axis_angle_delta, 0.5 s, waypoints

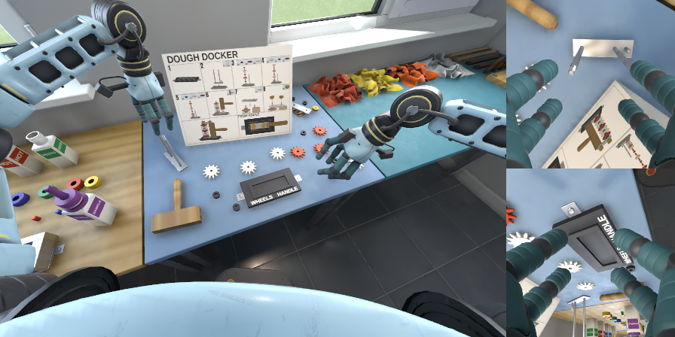R 423 -180 129, 2 42 -91, -100 6 1, 34, tips 19 -25 131, 19 25 131, -19 26 131, -19 -25 131. L 496 298 193, -12 9 -99, 66 75 -2, 55, tips 19 38 132, 19 -33 132, -19 -33 132, -19 33 132. Base. Camera 126 4 531, 56 4 -83, 6 -100 0

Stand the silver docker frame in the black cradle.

right position: -0.1 0.0 -0.2; rotation: -0.04 -0.13 0.99 2.7; gripper: 3.5; thumb: 0.0 -0.1 0.0; index: 0.0 0.0 0.0; middle: 0.0 0.0 0.0; ring: 0.0 0.0 0.0
left position: 0.2 0.4 -0.4; rotation: 0.93 0.29 -0.21 1.4; gripper: 8.2; thumb: 0.0 1.1 -0.1; index: 0.0 -1.6 0.0; middle: 0.0 -1.6 0.0; ring: 0.0 1.6 0.0
